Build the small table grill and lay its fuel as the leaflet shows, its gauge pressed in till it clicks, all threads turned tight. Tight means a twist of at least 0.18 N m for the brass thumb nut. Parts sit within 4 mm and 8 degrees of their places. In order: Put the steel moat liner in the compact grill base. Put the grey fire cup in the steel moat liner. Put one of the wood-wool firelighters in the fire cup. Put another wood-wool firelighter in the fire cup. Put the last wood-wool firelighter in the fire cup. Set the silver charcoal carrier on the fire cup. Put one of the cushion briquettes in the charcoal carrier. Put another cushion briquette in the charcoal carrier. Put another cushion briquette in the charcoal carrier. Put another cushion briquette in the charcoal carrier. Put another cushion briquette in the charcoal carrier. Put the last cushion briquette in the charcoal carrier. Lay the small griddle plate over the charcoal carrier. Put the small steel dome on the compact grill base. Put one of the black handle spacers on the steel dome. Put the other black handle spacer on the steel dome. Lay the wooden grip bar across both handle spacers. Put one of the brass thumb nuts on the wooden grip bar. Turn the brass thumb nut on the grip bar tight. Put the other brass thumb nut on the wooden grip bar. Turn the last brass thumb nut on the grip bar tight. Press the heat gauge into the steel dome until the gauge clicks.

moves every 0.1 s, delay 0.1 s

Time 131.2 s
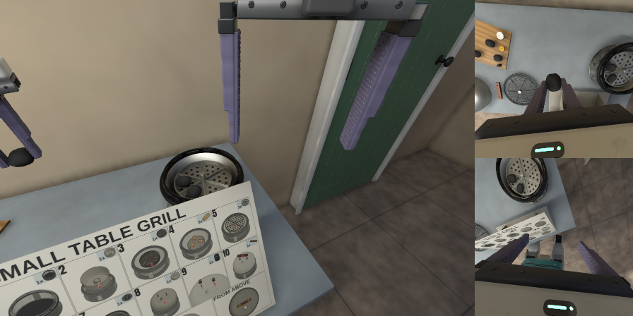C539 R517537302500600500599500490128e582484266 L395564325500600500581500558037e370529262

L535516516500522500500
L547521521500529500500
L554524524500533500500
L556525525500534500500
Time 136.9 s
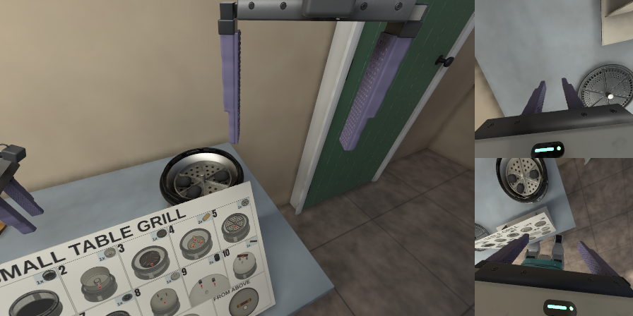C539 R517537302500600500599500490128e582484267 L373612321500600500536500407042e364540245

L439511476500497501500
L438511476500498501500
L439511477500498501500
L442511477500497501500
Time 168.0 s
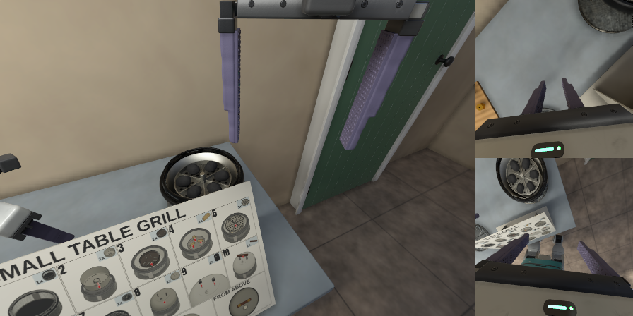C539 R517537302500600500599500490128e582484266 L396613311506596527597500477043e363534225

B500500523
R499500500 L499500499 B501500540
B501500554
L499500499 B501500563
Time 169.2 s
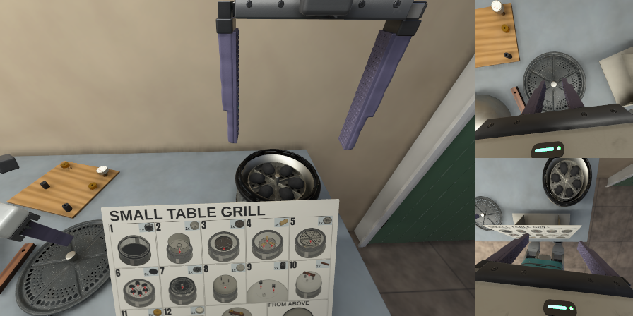C539 R517537302500600500599500490128e581484267 L396613311507596527597500477043e363534224

L501500501
hold
hold
hold
hold
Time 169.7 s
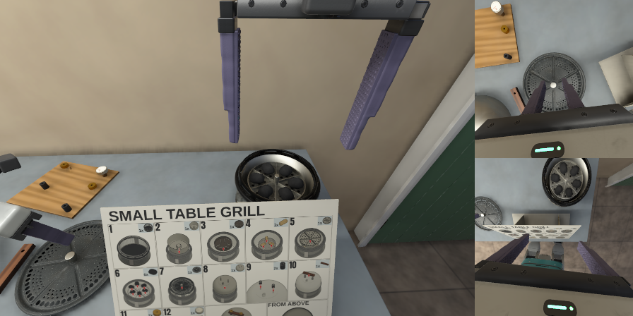C539 R517537302500600500599500490128e582484266 L396613311506596527597500477043e363534225

L499511499
L498522499
L497526499
L498523499500499500500
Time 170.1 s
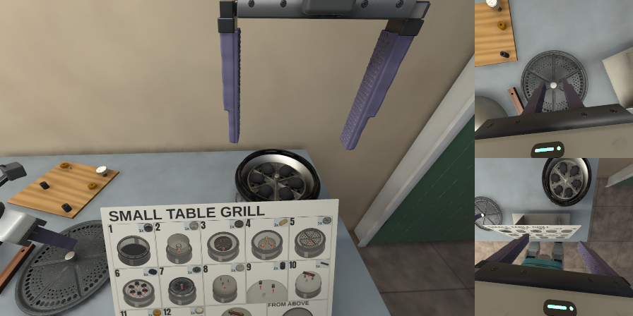C539 R517537302500600500599500490128e582484266 L395619311506596527597500477043e363534226

L499513499
L499504500
hold
hold
L499502497
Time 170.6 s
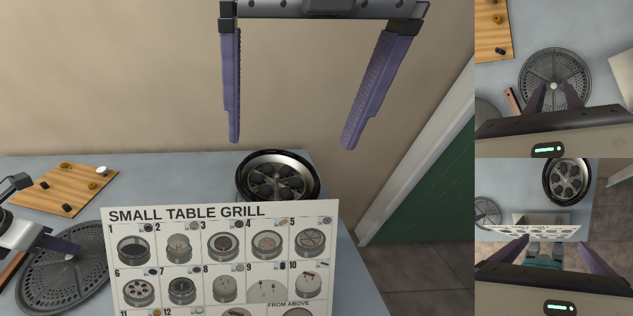C539 R517537302500600500599500490128e582484266 L395624310506596527598500478043e362535227

L497506495
L497518496
L499528499
L500523500
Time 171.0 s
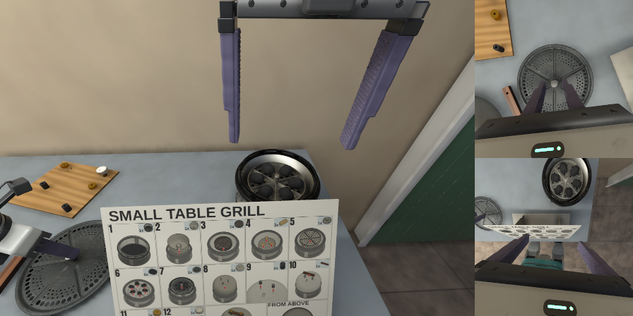C539 R517537302500600500599500490128e582484267 L394628309506596527598500478043e362534227

L500510500
hold
L500500500
L500500500500500500460
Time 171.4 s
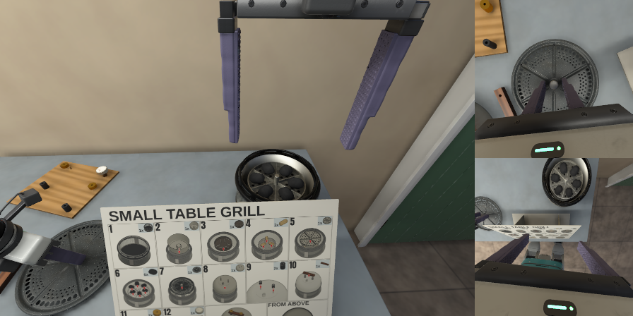C539 R517537302500600500599500490128e582484266 L394634309506596527598500478043e362536229

L500500500500500500460
L500500500500500500460
hold
L500500500500500500479
hold
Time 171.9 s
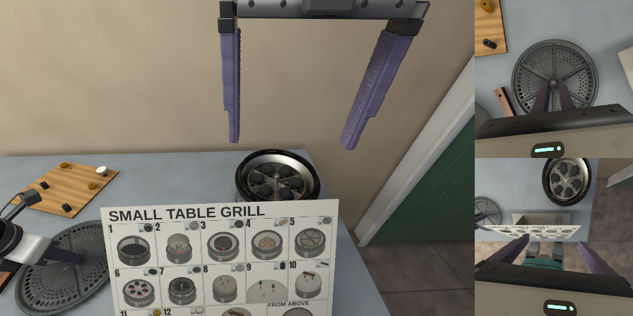C539 R517537302500600500599500490128e582484266 L394634309506596527598500478021e362536229

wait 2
L501488503500501500500
L504476508
L512472522501503500500
L521474535501505500500
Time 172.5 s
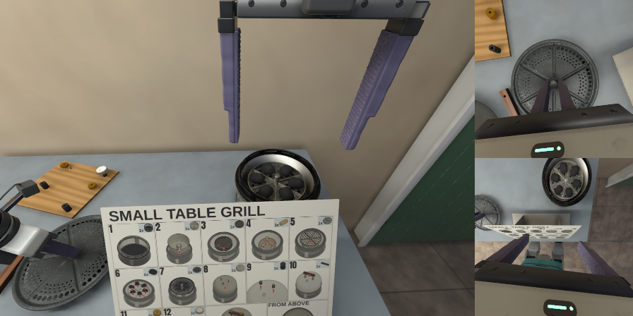C539 R517537302500600500599500490128e582484266 L395628311506596526597500477021e363535229

L526478543500505500500
L529482544500506500500
L530484542501506500500
L531483541502506500500
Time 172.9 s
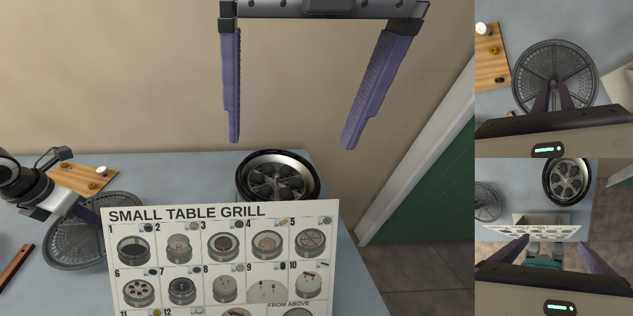C539 R517537302500600500599500490128e582484266 L406620329509596525595500468021e364542245

L533483540501506500500e516507544
L535483538501507500500
L537481536501507500500
L539482533501507499500
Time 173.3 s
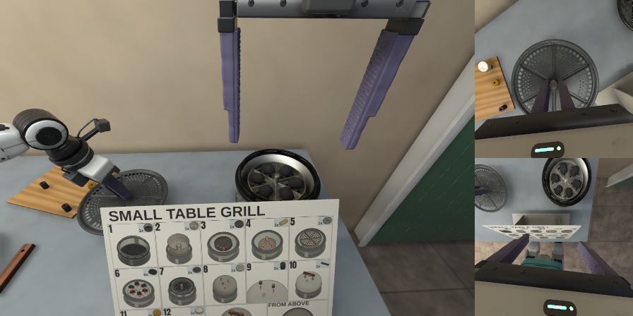C539 R517537302500600500599500490128e582484266 L421613346511596524591500459021e371546264

L540481531501507499500
L542482529501507500500
L544481526501507500500
L545481523501507500500
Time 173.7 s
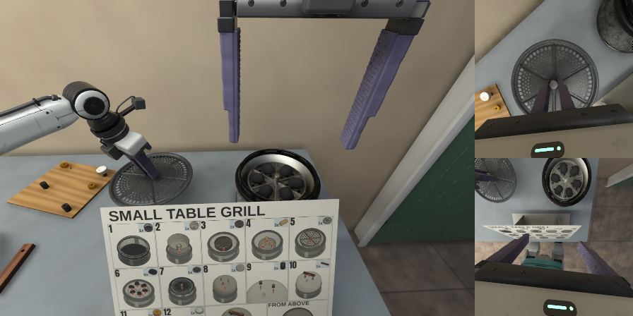C539 R517537302500600500599500490128e582484266 L439605359514596523586500449021e383547281

L546481520501507500500
L548481517501507500500e536492526
L550483514501507500500e536489523
L551487511501508500500
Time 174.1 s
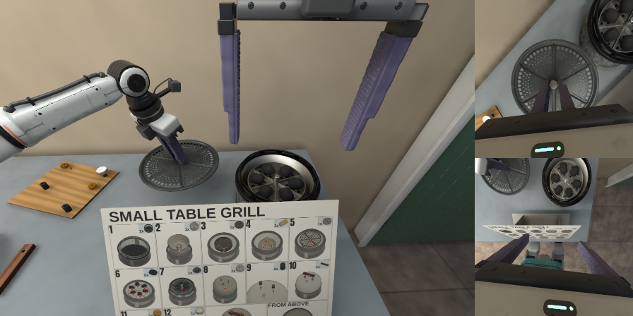C539 R517537302500600500599500490128e582484266 L457599367516596522581500442021e399545295

L552492507500508500500
L553493504500507499500
L553495501501507499500
L554494499501507500500
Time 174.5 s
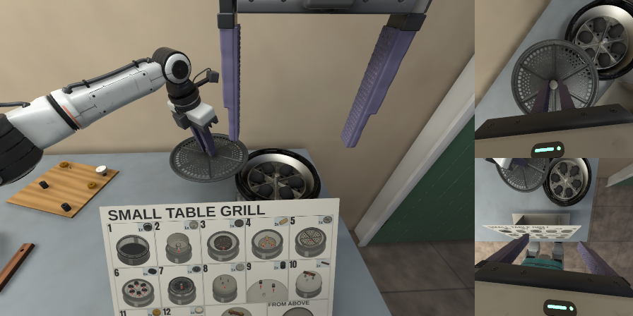C539 R517536302500600500599500490128e581484266 L482594371519596519573500432021e417542303

L554495496501507500500e539493507
L553495493501507499500
L552495490500507499500
L552496487500506500500
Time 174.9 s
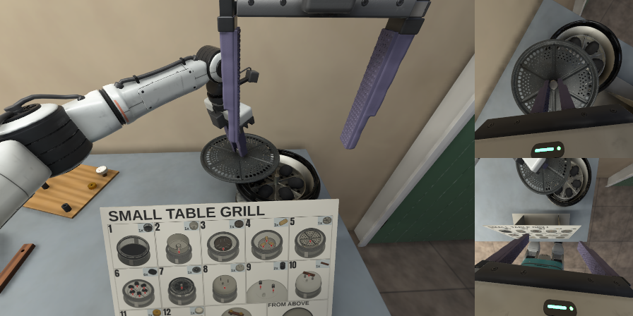C539 R517537302500600500599500490128e582484266 L506593368521596518565500424021e434540306

L552498486501506500500
L548501485501506500500
L537508487500504499500
L524513491500503499500
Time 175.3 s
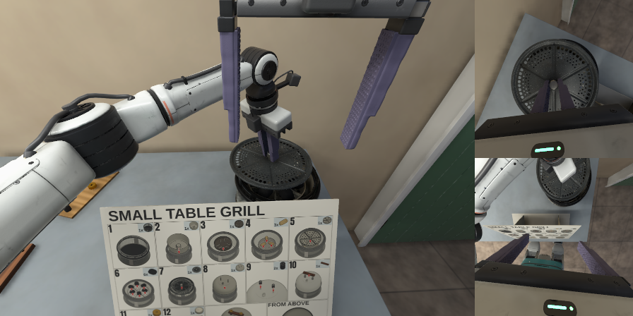C539 R517537302500600500599500490128e581484266 L527593362522596516558500419021e452539306

L510510497
L502503499
hold
hold
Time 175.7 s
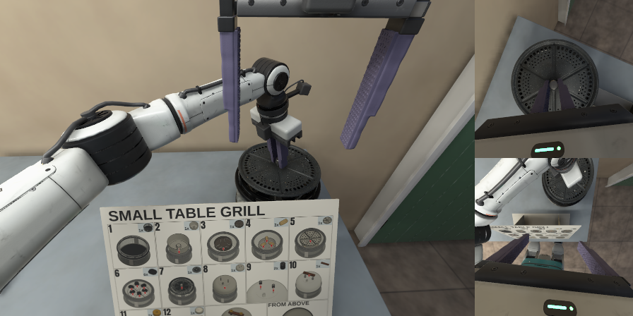C539 R517537302500600500599500490128e582484266 L532597361523596516557500418021e457542305

L500508500e501501501
L500517501e499505500
L500514501
L499506500
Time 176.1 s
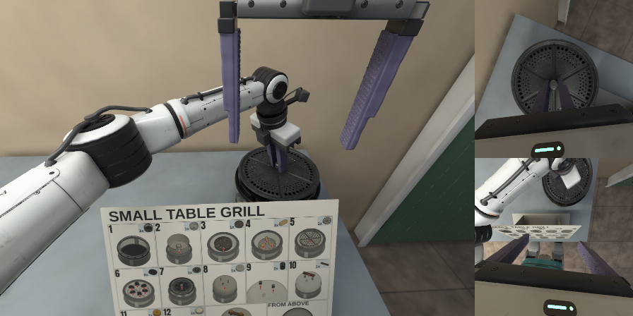C539 R517537302500600500599500490128e582484266 L532603361523596516557500418021e457543305

hold
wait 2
L500501500500499501515
hold
L500501500500500500500
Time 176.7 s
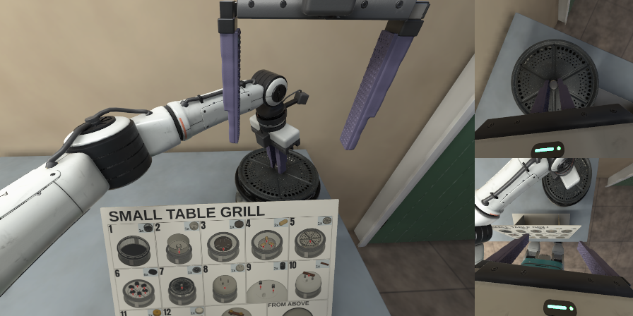C539 R517537302500600500599500490128e582484266 L532603361523596516557500418021e457544305

hold
hold
L500500500
L500494500
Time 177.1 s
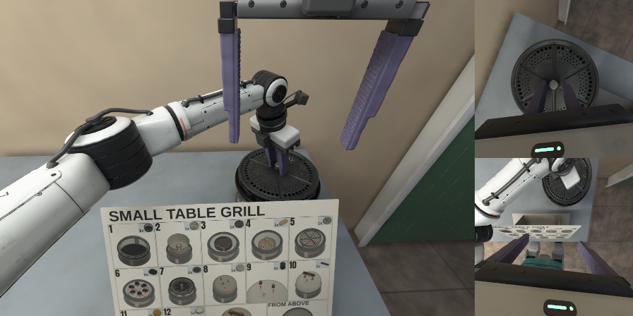C539 R517537302500600500599500490128e582484266 L532603361523596516557500418036e457544305

L500484500
L495473498500499500500
L486464495500498500500
L472468492500496500540
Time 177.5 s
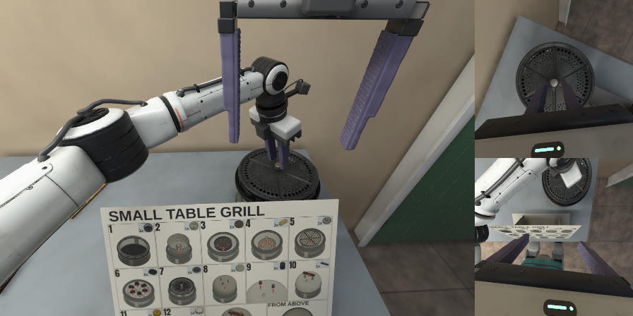C539 R517537302500600500599500490128e582484266 L530595360523596516558500418036e456541305

L456484488500494500540e449495505
L445497485499492500540e438502501
L439501483499491500540e436505496
L437502481499491500540e437506491
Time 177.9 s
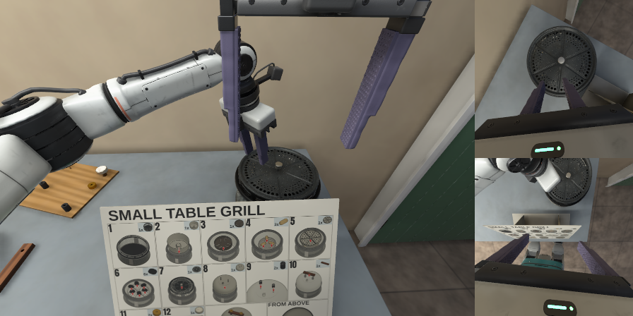C539 R517537302500600500599500490128e582484266 L511587355521596519566500425057e436538306

L436502481499491500540e439504485
L436503482499491501500
L437503482499491501500
L437502481498491500500
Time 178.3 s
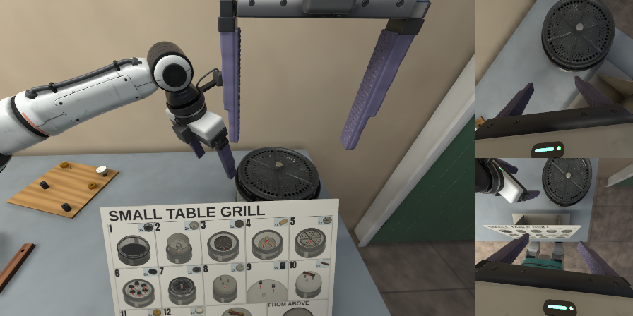C539 R517537302500600500599500490128e582484266 L483588347518596522575501434108e409540300

L436502481498491500500
L436502481499491501500
L437503481499491501500e456497458
L437502482499491500500
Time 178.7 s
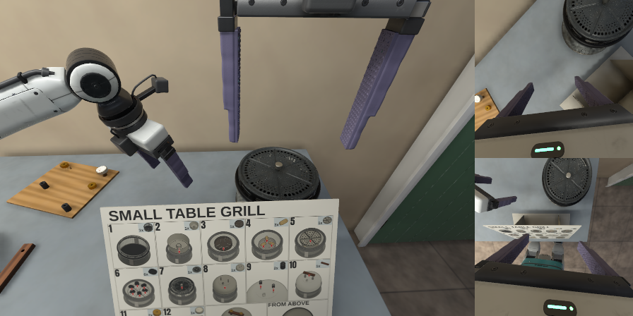C539 R517537302500600500599500490128e582484266 L459589340516596524583500444108e387542285

L437501482499491500500
L437502482499491501500
L437501482499491501500
L437501482499491500500
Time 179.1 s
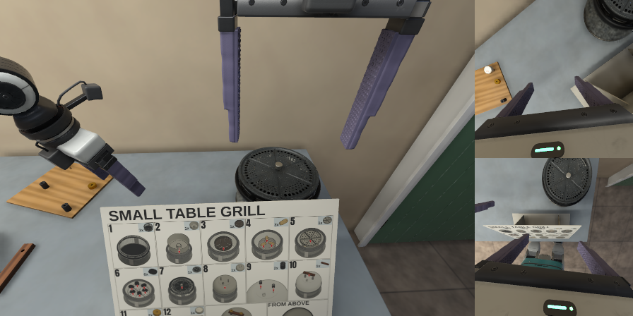C539 R517537302500600500599500490128e582484266 L432589333513596525590500456108e371541264

L438501482500491500500
L438502482500491501500
L437501482500491501500
L437501482500491500500
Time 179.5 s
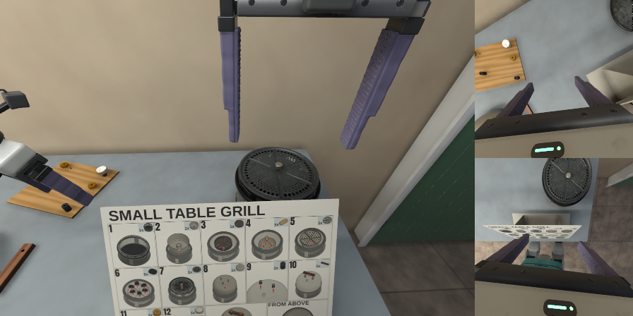C539 R517537302500600500599500490128e582484266 L401590324509596527595500470108e363539242

L437501482499491500500
L437501482499491501500e500497469
L438501481500491501500e502498473
L438501482500490501500e502498477
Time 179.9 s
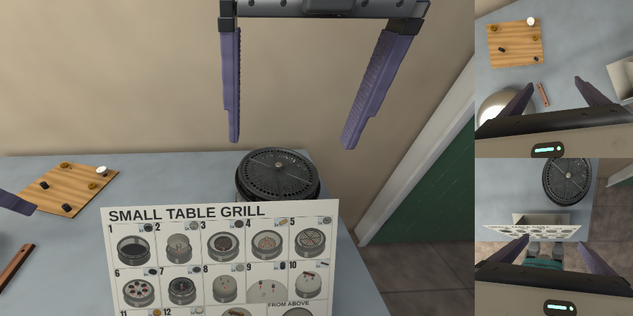C539 R517537302500600500599500490128e582484266 L374590316505596527598500483108e362536225

L437501482500490501500e502499484
L437501482500491500500e502498488
L437501481500491500500e501500493
L438501482500491501500e500501499
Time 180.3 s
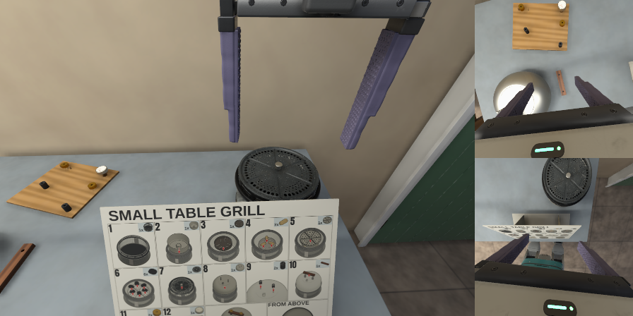C539 R517537302500600500599500490128e582484266 L346591308502596528600499496108e363535217

L438501482500491501500
L441503483499491501500
L447506485499492501500
L460511489500494501500
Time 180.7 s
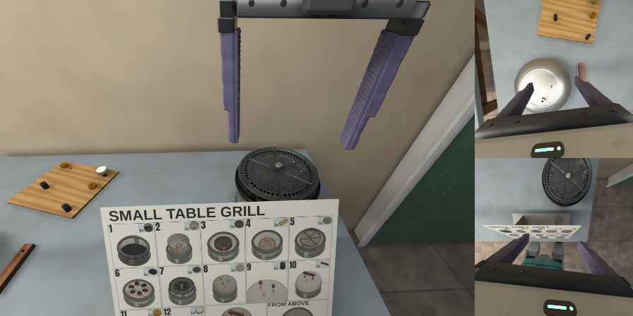C539 R517537302500600500599500490128e582484266 L320592300499596527600499509108e363536219

L475516494500496501500
L488515498
L496507500
hold
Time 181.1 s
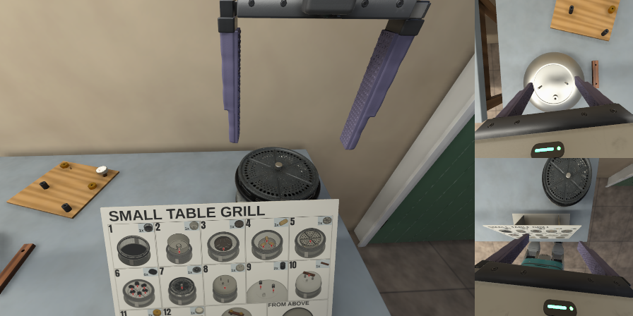C539 R517537302500600500599500490128e582484266 L310598297497596527599499514108e363537223

hold
hold
L498503498500499501500
L496506496500498501500
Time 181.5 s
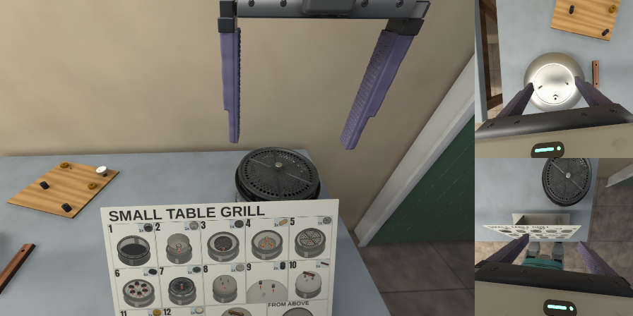C539 R517537302500600500599500490128e582484266 L310597297496596527599500514108e363537223

L497515497
L499523499
L500528500
L501526500
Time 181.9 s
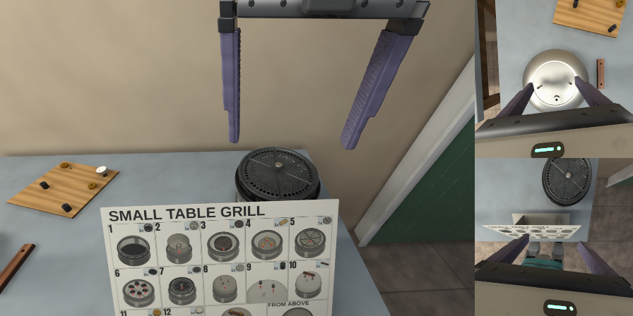C539 R517537302500600500599500490128e582484266 L309605296495596527599500516108e363537222

L500517500
L500508500
hold
hold
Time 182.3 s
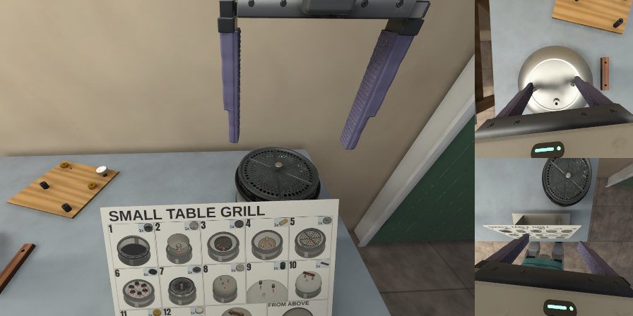C539 R517537302500600500599500490128e582484266 L309612296495596527599500516108e363537222

L500500500500500500460
L500500500500500500460
L500500500500500500460
hold
L500500500500500500471
hold
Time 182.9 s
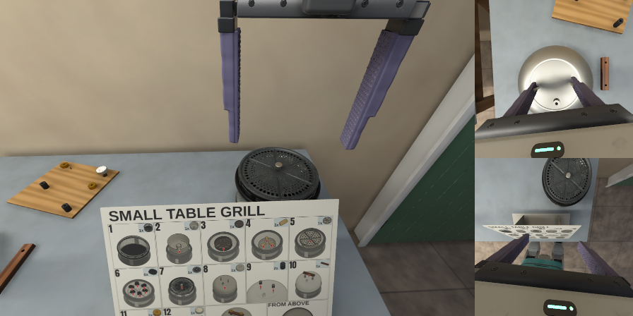C539 R517537302500600500599500490128e582484266 L309612296495596527599500516090e363537222

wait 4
L502487502
L507474506
L519467516
L531466524
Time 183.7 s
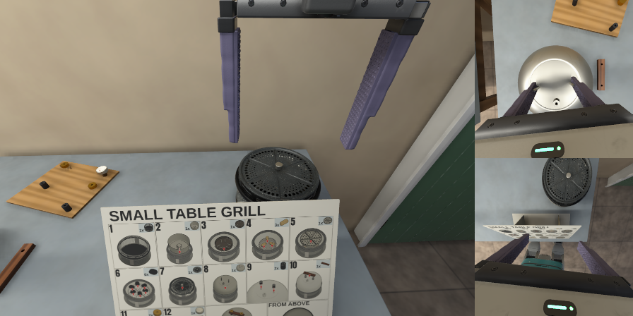C539 R517537302500600500599500490128e582484266 L312605298495596526599501516090e363537222

L537467528
L538469527
L540469526e499504509
L541469525
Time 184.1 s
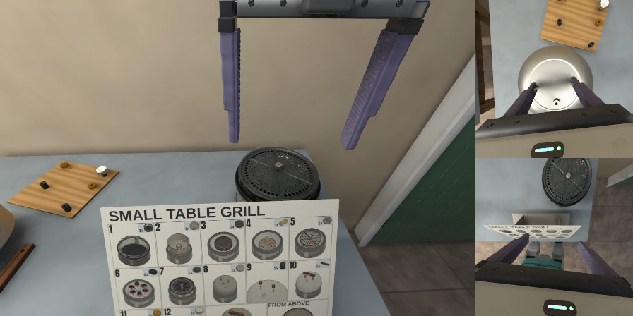C539 R517537302500600500599500490128e582484266 L327592309495596526599501516090e363536223

L541469523
L542469520
L543468519
L543469517
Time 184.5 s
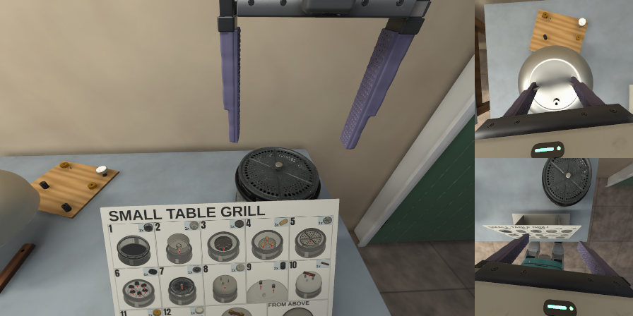C539 R517537302500600500599500490128e582484266 L345578319495596527599501516090e362537229

L544469515
L545469513
L546468511
L545469508
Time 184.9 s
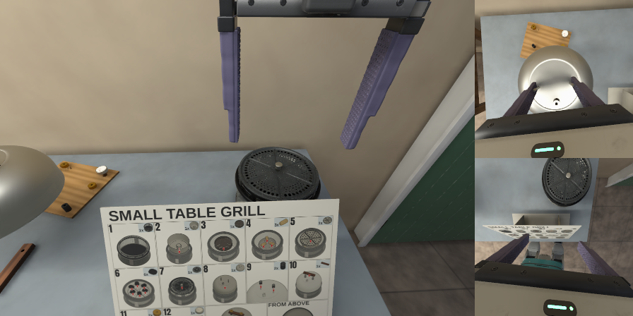C539 R517537302500600500599500490128e582484266 L365565325495596527599501516090e363537240

L546469506
L546470505e509492528
L542472503e508484520
L537475501e507479514
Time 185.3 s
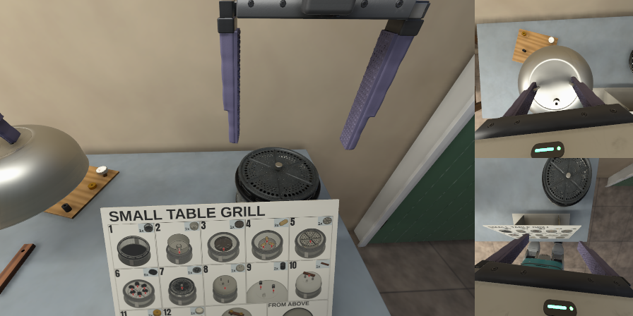C539 R517537302500600500599500490128e582484266 L384553328495596527599501516090e366536253

L537476499e507476510
L541473497e509471510
L545471496e512469512
L549475494e514472514
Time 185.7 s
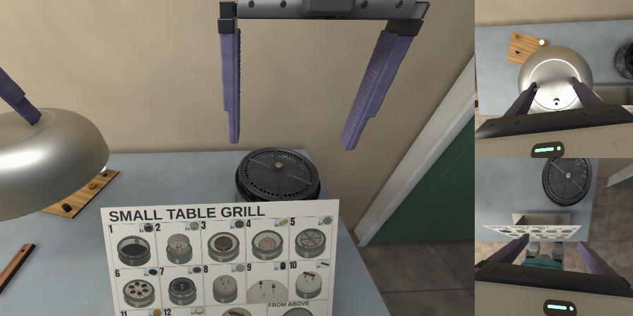C539 R517537302500600500599500490128e582484266 L401543327495596527599501516090e370525259

L546484493e512478511
L537498493e507485504
L524506494e503493500
L511505497e500499499
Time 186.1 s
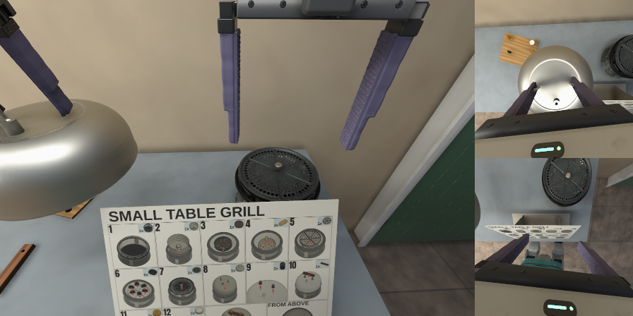C539 R517537302500600500599500490128e582484266 L419539324495596527599501516090e375515264

hold
hold
hold
B500500503
B500500516
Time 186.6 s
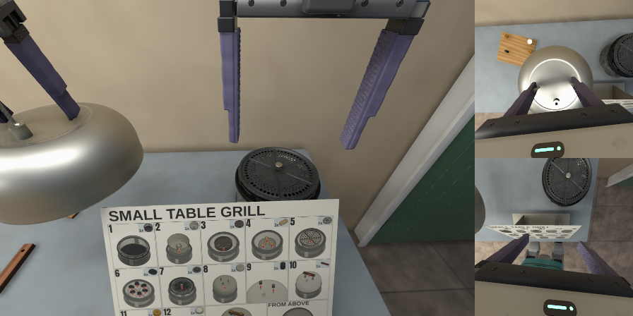C539 R517537302500600500599500490128e582484266 L420540324495596527599500516090e375514264

B500500533
B500500544
L498499499 B500500543
R500500500 L500498499 B500500531
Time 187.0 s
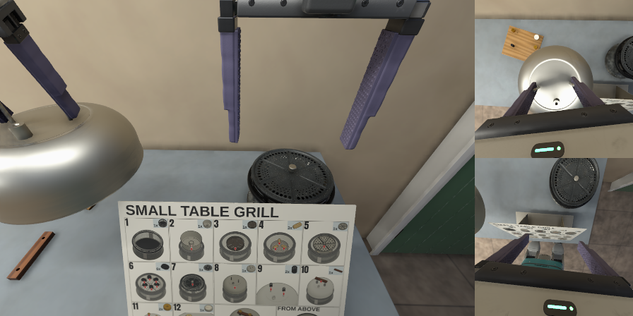C539 R517537302500600500599500490128e582484266 L420540324495596527599500516090e375515264

B501500510
L503498500 B508500487
R502500500 B518499467
L502499503 B525499457
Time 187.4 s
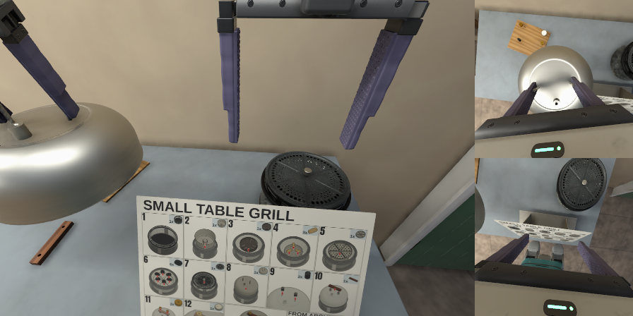C539 R517537302500600500599500490128e582484267 L420539324496596528599500516090e376515264

R502501502 L502499503 B524499458
B516500471
hold
R498498497 L498498496
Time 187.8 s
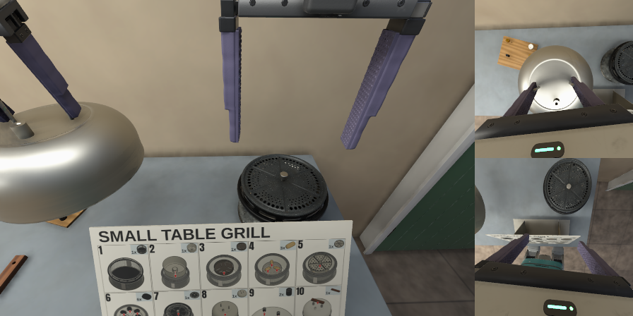C539 R517537302500600500599500490128e582484265 L421540324495596527599501516090e375514263

R498499498 L498498497
hold
hold
hold
